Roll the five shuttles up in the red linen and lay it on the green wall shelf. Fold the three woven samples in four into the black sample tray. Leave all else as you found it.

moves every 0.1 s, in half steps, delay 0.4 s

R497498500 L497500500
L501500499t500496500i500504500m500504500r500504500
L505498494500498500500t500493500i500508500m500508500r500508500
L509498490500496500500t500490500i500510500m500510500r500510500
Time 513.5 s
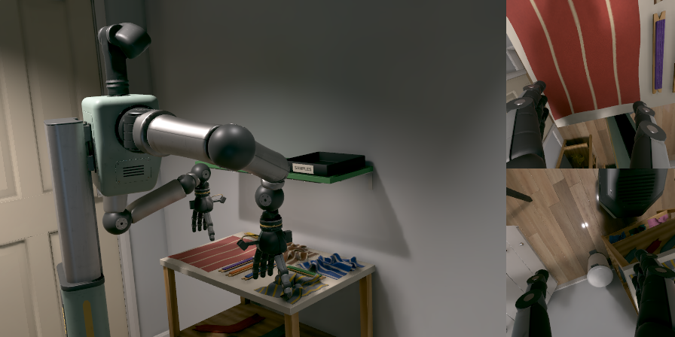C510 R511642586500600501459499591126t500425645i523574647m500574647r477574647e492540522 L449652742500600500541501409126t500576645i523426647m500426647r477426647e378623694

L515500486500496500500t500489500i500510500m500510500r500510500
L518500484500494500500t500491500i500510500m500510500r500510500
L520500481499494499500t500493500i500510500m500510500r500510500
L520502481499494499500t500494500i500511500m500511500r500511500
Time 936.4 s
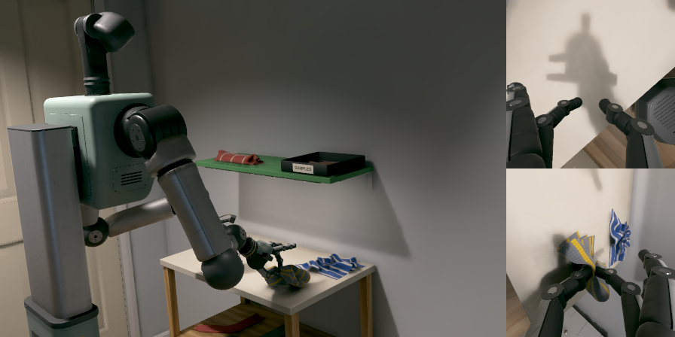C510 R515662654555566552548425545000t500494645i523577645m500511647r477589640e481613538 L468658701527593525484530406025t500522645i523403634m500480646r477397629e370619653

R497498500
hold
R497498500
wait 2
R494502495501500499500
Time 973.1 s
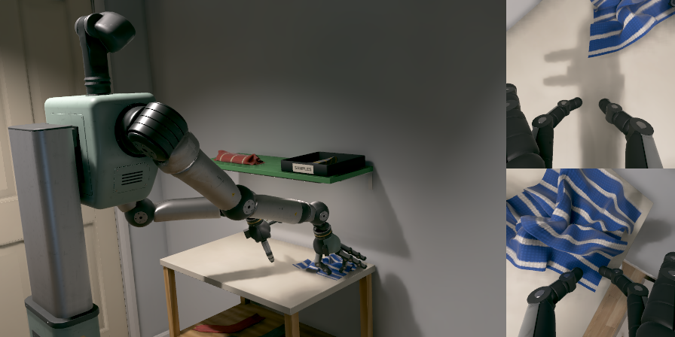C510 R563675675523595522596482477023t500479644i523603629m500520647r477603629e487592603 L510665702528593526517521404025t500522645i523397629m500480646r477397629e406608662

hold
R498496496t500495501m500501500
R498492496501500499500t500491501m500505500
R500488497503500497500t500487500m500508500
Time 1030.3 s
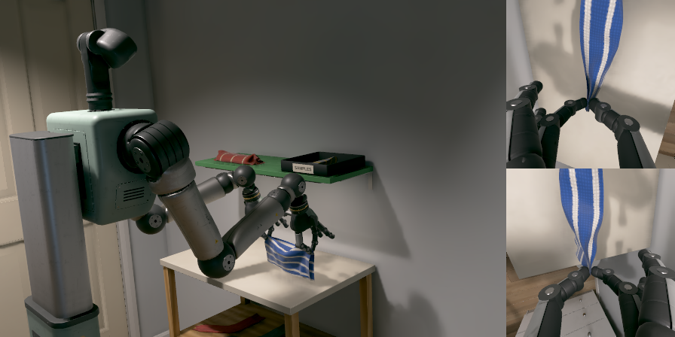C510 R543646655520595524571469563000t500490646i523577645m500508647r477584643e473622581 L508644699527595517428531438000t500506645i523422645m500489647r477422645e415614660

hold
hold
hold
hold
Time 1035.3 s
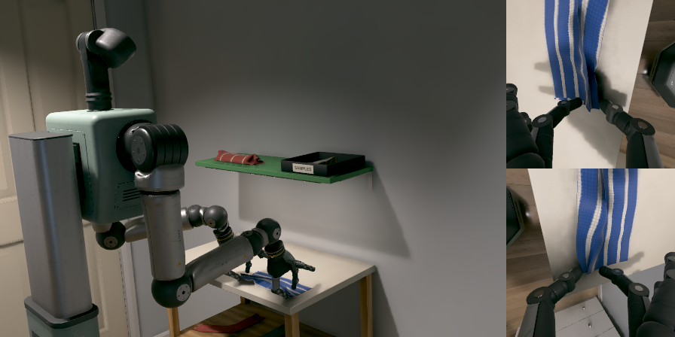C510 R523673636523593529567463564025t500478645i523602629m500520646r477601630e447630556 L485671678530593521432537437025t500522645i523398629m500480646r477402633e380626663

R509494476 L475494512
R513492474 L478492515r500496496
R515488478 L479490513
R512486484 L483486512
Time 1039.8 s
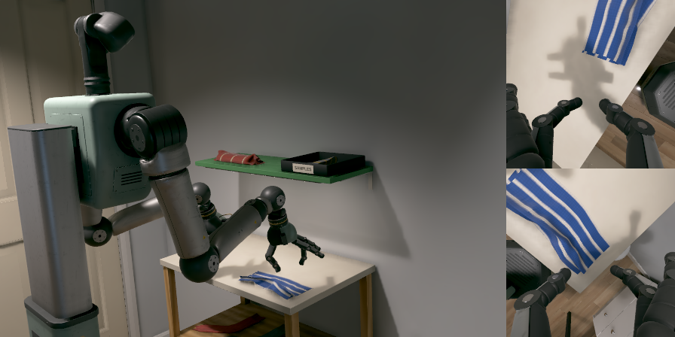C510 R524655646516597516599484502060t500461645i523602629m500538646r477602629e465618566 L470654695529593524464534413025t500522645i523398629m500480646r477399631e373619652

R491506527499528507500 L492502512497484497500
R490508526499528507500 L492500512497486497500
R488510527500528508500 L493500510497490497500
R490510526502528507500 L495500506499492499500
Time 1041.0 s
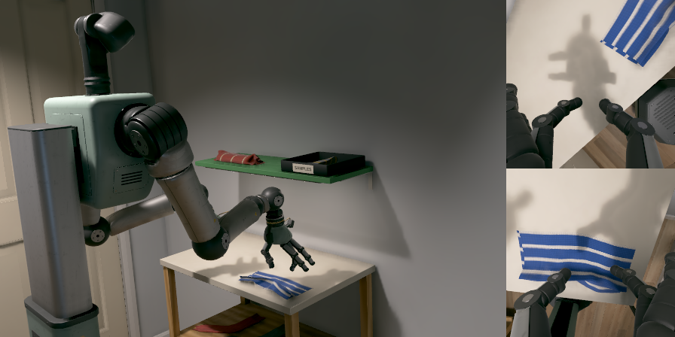C510 R518664664506600506580499441060t500461645i523602629m500538646r477602629e470610587 L467656701528592526484531406025t500522645i523398629m500480646r477399631e371619654

R496518504499510501500
R497510500
hold
hold
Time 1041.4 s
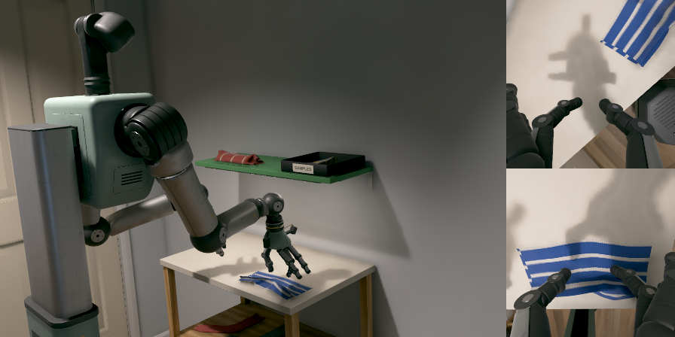C510 R516670668503600504570501429060t500461645i523602629m500538646r477602629e468608593 L467656701528592526484531406025t500522645i523398629m500480646r477399631e371619654

hold
hold
hold
R501498499
hold
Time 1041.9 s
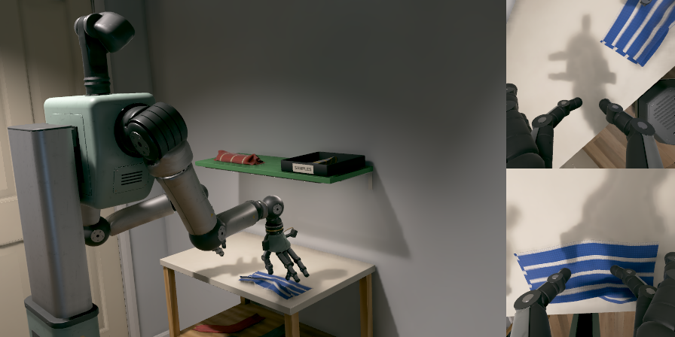C510 R516671668503600504569501427060t500461645i523602629m500538646r477603629e468608593 L467656701528592526484531406025t500522645i523398629m500480646r477399631e371619653

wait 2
R500502497
R498506496
R494510495
R493512493
R491510492501500499500
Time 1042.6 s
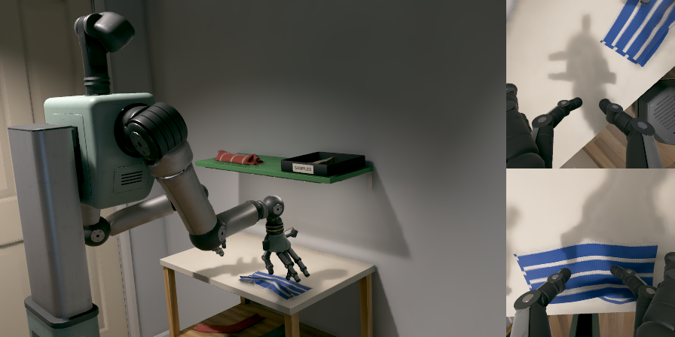C510 R516672668503600504569501427060t500461645i523602629m500538646r477603629e468608594 L467656701528592526484531406025t500522645i523398629m500480646r477399631e371619653

R491506489e492510485
R490502488503500497500e494512478
R488500486504500498500e489514476
R484500485504500498500
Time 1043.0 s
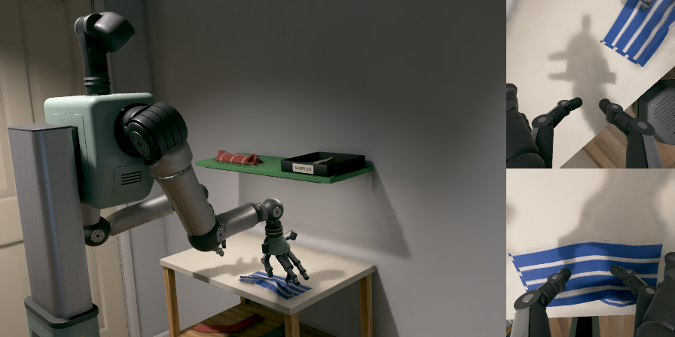C510 R515674667503600504569501427060t500461645i523602629m500538646r477603629e466608593 L467656701528592526484531406025t500522645i523398629m500480646r477399631e371619653

R485498484503500497500
R484498485503500497500
R485500486503500497500
R485500486503500497500
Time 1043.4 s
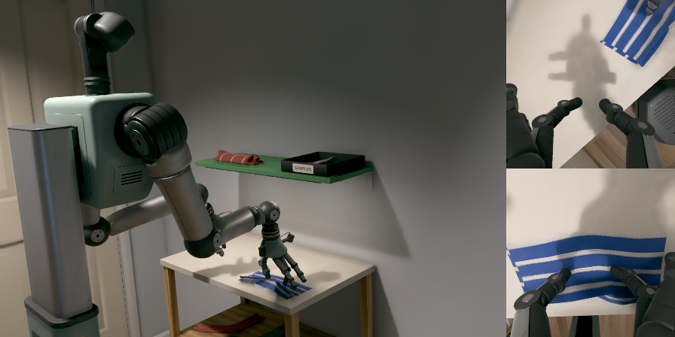C510 R513675665505600507569501428060t500461645i523602629m500538646r477603629e464612587 L467656701528592526484531406025t500522645i523398629m500480646r477399631e371619653

R485498486503500497500
R487498485504500496500
R487500485
R485498486503500497500
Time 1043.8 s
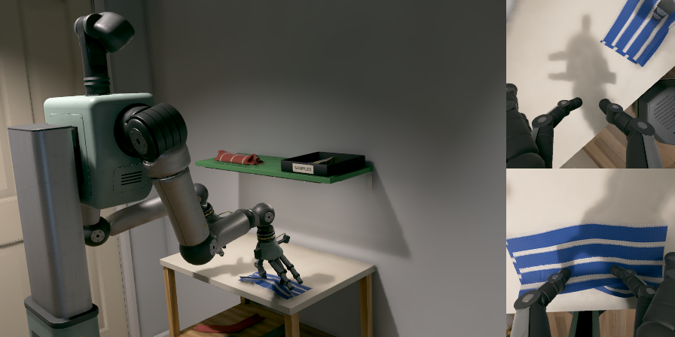C510 R509675662507599509569501428060t500461645i523602629m500538646r477602629e462614582 L467656701528592526484531406025t500522645i523398629m500480646r477399631e371619653

R485498486503500497500
R485500486503500497500
R485498486504500498500
R487498488504500498500
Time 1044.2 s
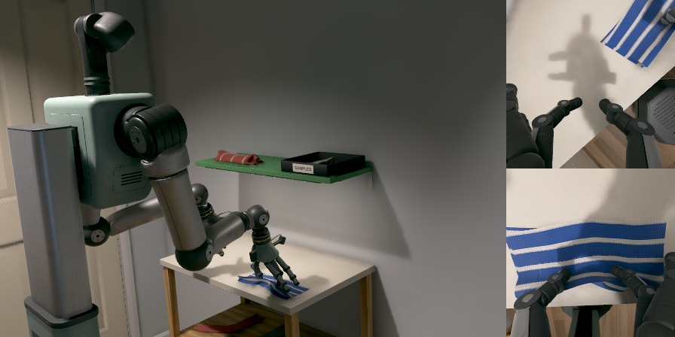C510 R507675659510599511569501427060t500461645i523602629m500538646r477603629e460616577 L467656701528592526484531406025t500522645i523398629m500480646r477399631e371619653

R491498489503500497500
R491498492
R496498493501500499500
hold
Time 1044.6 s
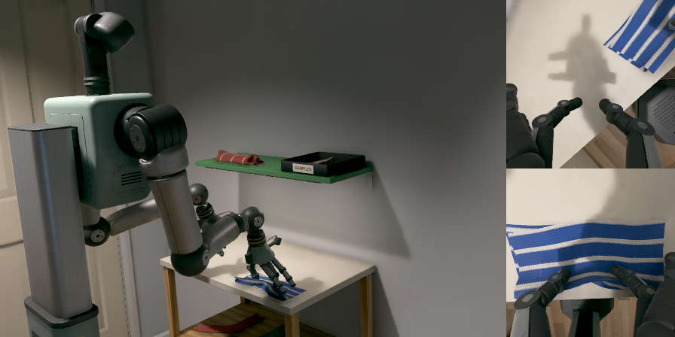C510 R504675657512598513569502427060t500461645i523602629m500538646r477603629e457618573 L467656701528592526484531406025t500522645i523398629m500480646r477399631e371619653

R499500499
hold
R499498499
hold
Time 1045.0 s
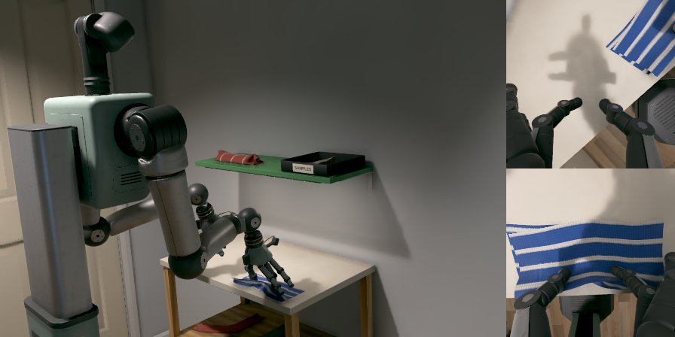C510 R503674655513598514569501427060t500461645i523602629m500538646r477602629e456618570 L467656701528592526484531406025t500522645i523398629m500480646r477399631e371619653

R500496497
R501492499
R501488501
R503484503
R504482504
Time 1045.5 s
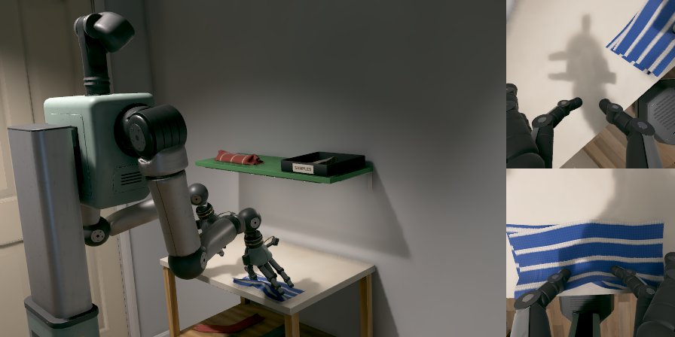C510 R503674655513598514569501427060t500461645i523602629m500538646r477603629e457618570 L467656701528592526484531406025t500522645i523398629m500480646r477399631e371619654

R506480505
R507480504499500501500
R509484503497500503500
R509486503497500503500
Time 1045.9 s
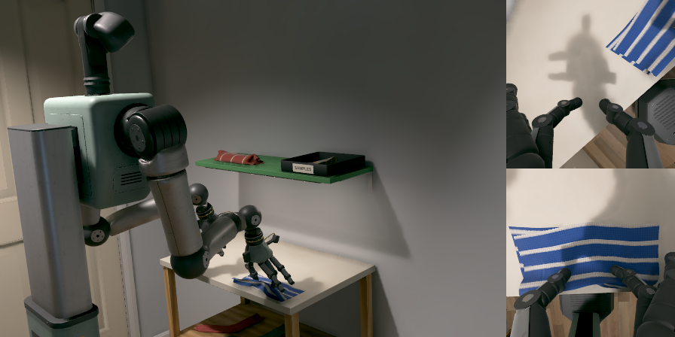C510 R504671656513598514569501427060t500461645i523602629m500538646r477602629e459618571 L467656701528592526484531406025t500522645i523398629m500480646r477399631e371619654

R507488504
R506490503499500501500
R504492501
R503494500
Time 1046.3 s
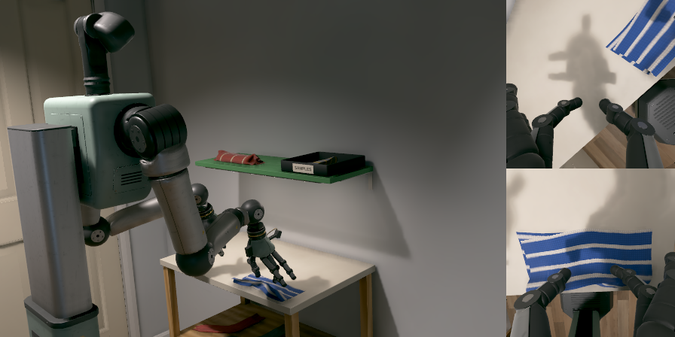C510 R506668658511598513569502427060t500461645i523602629m500538646r477603629e462617573 L467656701528592526484531406025t500522645i523398629m500480646r477399631e371619654

hold
hold
hold
hold
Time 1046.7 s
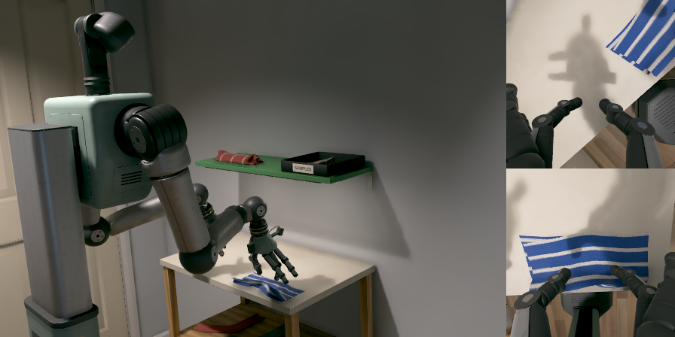C510 R507667658511599512569502427060t500461645i523602629m500538646r477603629e463616574 L467656701528592526484531406025t500522645i523398629m500480646r477399631e371619653

hold
R497500497
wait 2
R500500500497500500500t500501500m500499500
R499504501496500502500
R499506504496500504500t500507499i500499501m500490499r500498502
R497508506495498506500t500501500i500501500m500499500r500500501
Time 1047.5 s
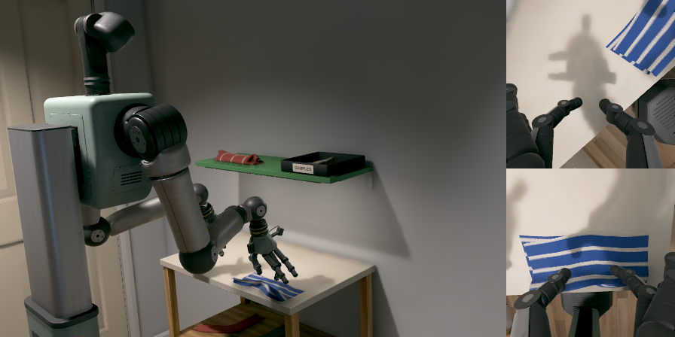C510 R507667658511599512569502427060t500461645i523602629m500538646r477603629e463616574 L467656701528592526484531406025t500522645i523398629m500480646r477399631e371619653

R497510506495498506500t500505499i500500501m500493499
R499512504495498506500t500499500m500502500
R497514503493498507500i500499501
R497514503495500506500m500503501r500502498
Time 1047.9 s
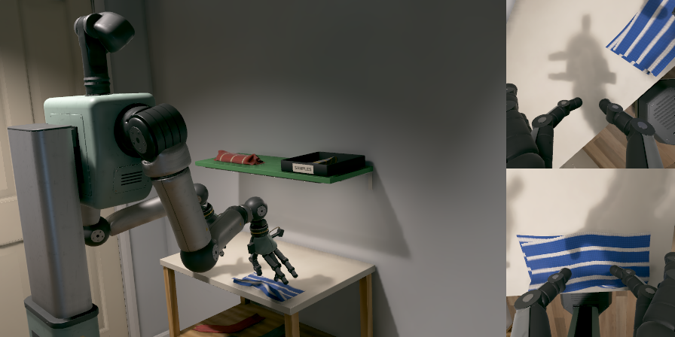C510 R506668659508599509569501428052t500463645i523602629m500533646r477602630e464615577 L467656701528592526484531406025t500522645i523398629m500480646r477399631e371619653

R497514500496500504500i500501499
R496514499
R494514497
R494512497
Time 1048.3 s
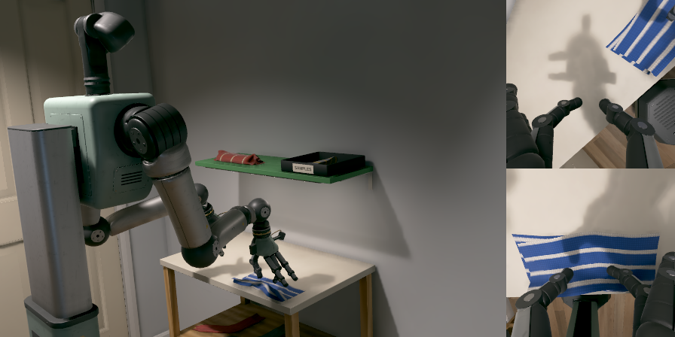C510 R506671660503600504570501429052t500464644i523602630m500534646r477601631e464614582 L467656701528592526484531406025t500522645i523398629m500480646r477399631e371619654

R497508497
R498504496
R498504496
hold
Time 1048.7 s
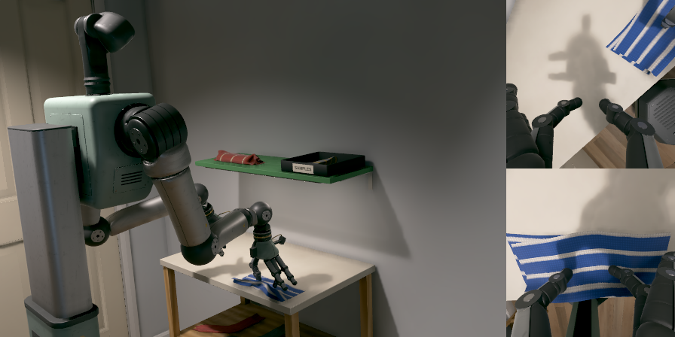C510 R505675660502600503570501429054t500463644i523601630m500535647r477601631e462614583 L467656701528592526484531406025t500522645i523398629m500480646r477399631e371619653

hold
Rt500503500m500496500r500502498
Rt500504500m500495500
Rt500504500
Rt500504500m500495500
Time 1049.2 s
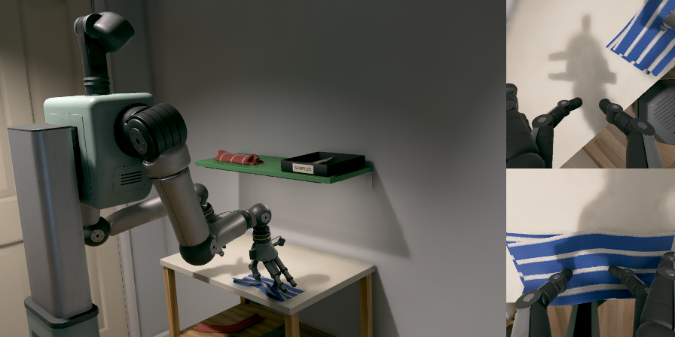C510 R505676660502600503570501429054t500463644i523601630m500535646r477601631e462614583 L467656701528592526484531406025t500522645i523398629m500480646r477399631e371619654

Rt500504500
Rt500504500m500496500
Rt500504500m500496500
Rt500504500
Rt500504500m500496500
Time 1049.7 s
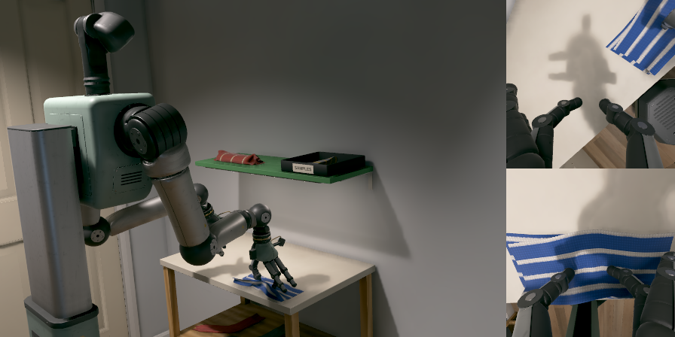C510 R505676660502600503570500429047t500467645i523601630m500532646r477600631e462614583 L467656701528592526484531406025t500522645i523398629m500480646r477399631e371619654

Rt500504501m500496501
Rt500504501
Rt500505500m500496500
Rt500506500m500495500
Rt500506499m500495500
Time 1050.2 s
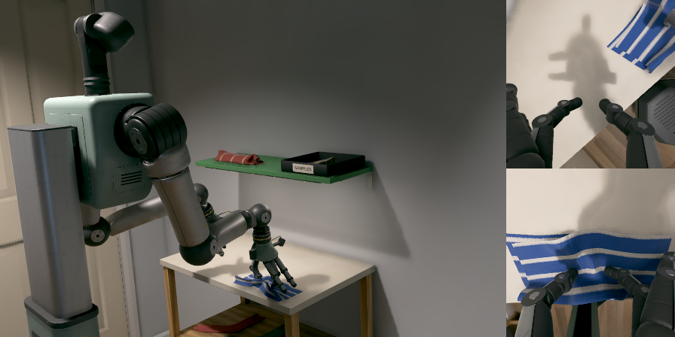C510 R505676660502600503570501429038t500473645i523601630m500528646r477600631e462614583 L467656701528592526484531406025t500522645i523398629m500480646r477399631e371619654

Rt500506500
Rt500505500m500496500
Rt500505500m500496500
Rt500505500m500496500
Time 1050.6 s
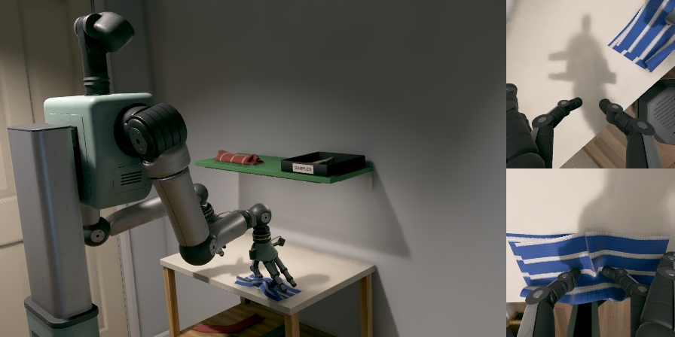C510 R505676660502600503570501429028t500478645i523601630m500524646r477600631e462614583 L467656701528592526484531406025t500522645i523398629m500480646r477399631e371619654

Rt500505500m500496500
Rt500505500m500496500
Rt500505500m500496500
Rt500505500m500496500
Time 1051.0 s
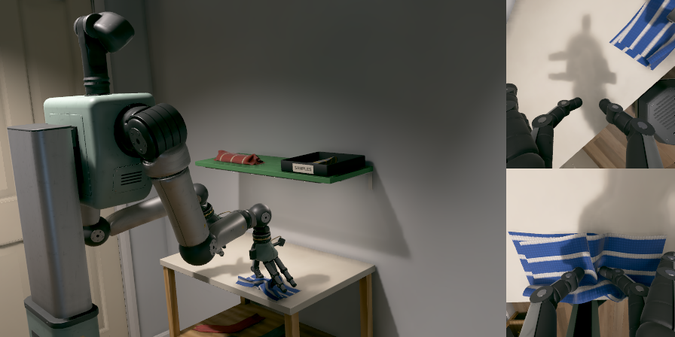C510 R505676660502600503570501429019t500483645i523601630m500520646r477600631e462614583 L467656701528592526484531406025t500522645i523398629m500480646r477399631e371619654

Rt500505500m500496500
Rt500505500m500496500
Rt500505500m500495500
Rt500505500
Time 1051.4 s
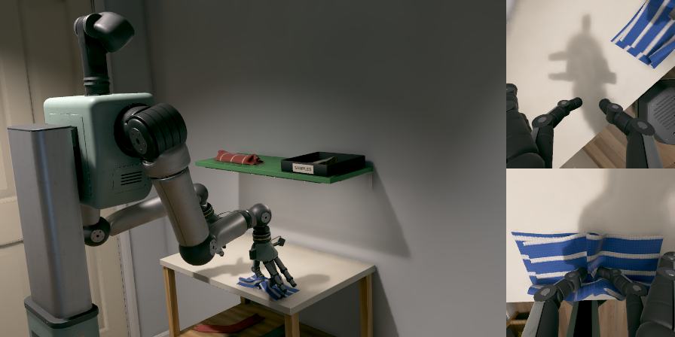C510 R505675660502600503570501429012t500487645i523601630m500517646r477600631e462614583 L467656701528592526484531406025t500522645i523398629m500480646r477399631e371619654

Rt500505500m500495500
Rt500506500m500495500
Rt500501500m500494500
Rt500506497i500501499m500491496r500502498
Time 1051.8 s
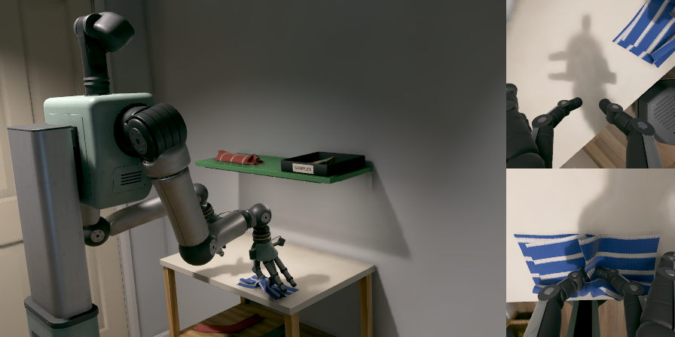C510 R505675660502600504570501429004t500491645i523601630m500513647r477601631e462614583 L467656701528592526484531406025t500522645i523398629m500480646r477399631e371619654

Rt500515493i500498501m500479490r500499501
Rt500522488i500495504m500469483r500496503
Rt500522487i500493505m500467481r500493505
Ri500495504r500493505
Ri500497502r500493505
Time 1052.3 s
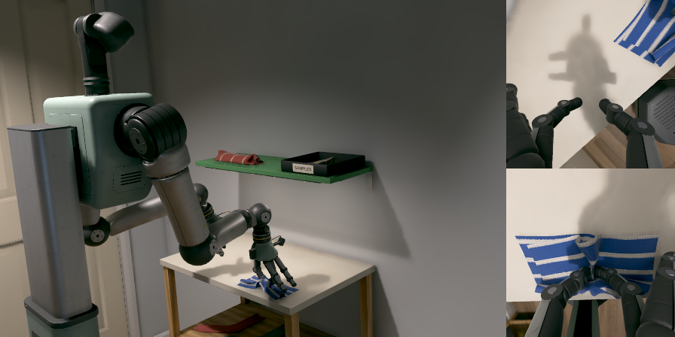C510 R505675660502600503570501429001t500493646i523601631m500512647r477600631e462614583 L467656701528592526484531406025t500522645i523398629m500480646r477399631e371619654

Ri500499501r500493504
Rr500493504
Ri500498501r500493504
Ri500499501r500493504
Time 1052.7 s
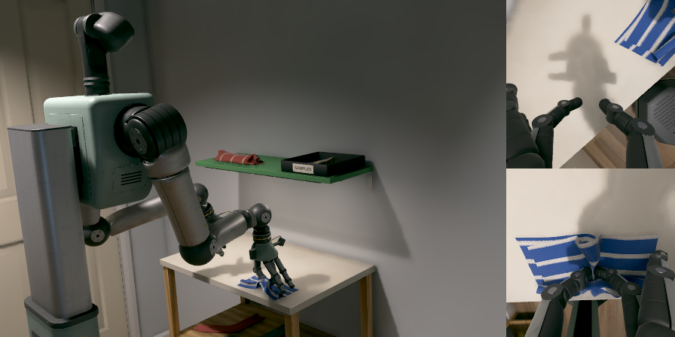C510 R505675660502600503570501429000t500494645i523590639m500512647r477593636e462614583 L467656701528592526484531406025t500522645i523398629m500480646r477399631e371619654

Ri500498501r500493504
R498504496501500501500i500498501r500494503
hold
Ri500497502
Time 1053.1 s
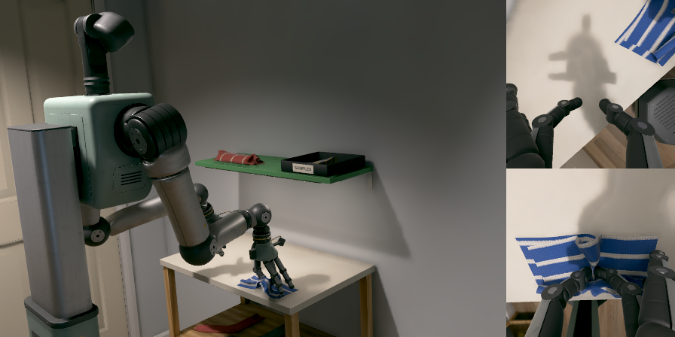C510 R505675660502600503570501429000t500494645i523589640m500512647r477585641e462614583 L467656701528592526484531406025t500522645i523398629m500480646r477399631e371619654

Ri500497502
hold
Ri500499500
R498504496501500501500i500501499
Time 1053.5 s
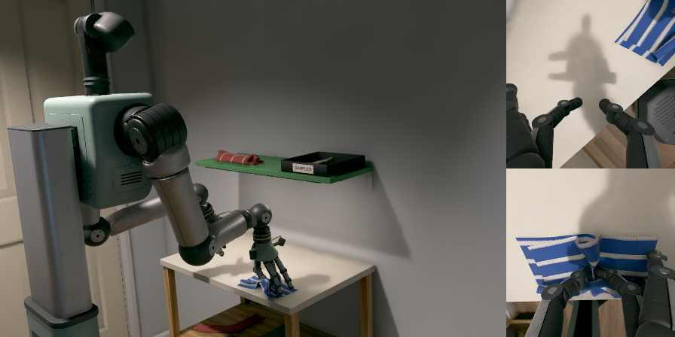C510 R505675660502600504570502429000t500494645i523587641m500512647r477579645e462614583 L467656701528592526484531406025t500522645i523398629m500480646r477399631e371619653

Ri500500499
Ri500498501
R500504497501500501500i500496502
Ri500495502
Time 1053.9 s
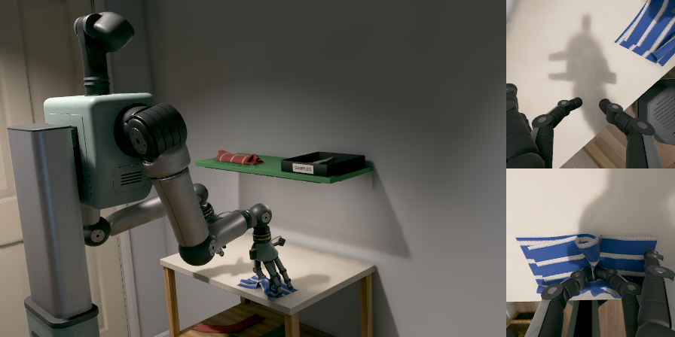C510 R505675660502600504570502429000t500494645i523584643m500512647r477579645e462614583 L467656701528592526484531406025t500522645i523398629m500480646r477399631e371619654

Ri500497501
Ri500497501
hold
hold
